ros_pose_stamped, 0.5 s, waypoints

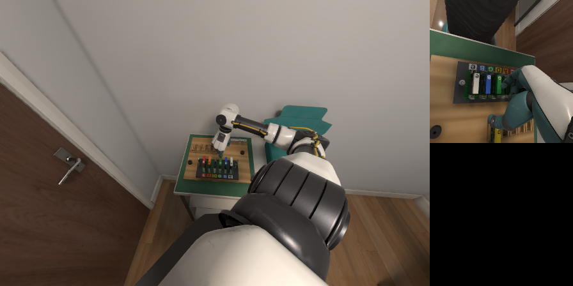R 320 -441 146, 7 -31 -95, -15 94 -32, 39, tips 15 10 124, 15 84 125, 6 43 74, -10 40 65, -22 40 58. Base. Head -47 49. Camera 42 -63 753, 44 -48 -76, -74 -68 0
pose: {position: {x: 0.3196, y: -0.4411, z: 0.1461}, orientation: {x: -0.081, y: 0.984, z: -0.160, w: 0.022}}
gripper: {position: 0.0388}
thumb: {thumb_x: 0.0150, thumb_y: 0.0097, thumb_z: 0.1243}
index: {index_x: 0.0149, index_y: 0.0837, index_z: 0.1251}
middle: {middle_x: 0.0063, middle_y: 0.0433, middle_z: 0.0737}
ring: {ring_x: -0.0097, ring_y: 0.0404, ring_z: 0.0649}
little: {little_x: -0.0218, little_y: 0.0400, little_z: 0.0578}
base: {forward: 0.0000, left: 0.0000, turn_left: 0.000}
head: {pan: -0.827, tilt: 0.862}

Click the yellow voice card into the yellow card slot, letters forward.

pose: {position: {x: 0.3473, y: -0.4598, z: 0.1455}, orientation: {x: 0.333, y: 0.912, z: -0.240, w: -0.029}}
gripper: {position: 0.0383}
thumb: {thumb_x: 0.0150, thumb_y: 0.0098, thumb_z: 0.1243}
index: {index_x: 0.0147, index_y: 0.0844, index_z: 0.1251}
middle: {middle_x: 0.0063, middle_y: 0.0432, middle_z: 0.0737}
ring: {ring_x: -0.0097, ring_y: 0.0404, ring_z: 0.0661}
little: {little_x: -0.0209, little_y: 0.0391, little_z: 0.0595}
